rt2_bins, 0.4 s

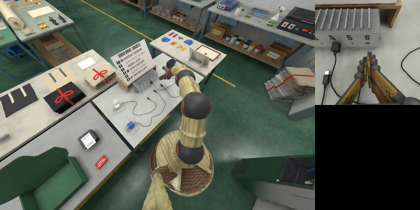R 828 -194 73, 54 27 -80, 45 -89 0, 0. Base. Camera 41 163 990, 45 -18 -87, -38 -93 0

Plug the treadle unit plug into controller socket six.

0 82 121 139 128 127 115 197 128 128 128
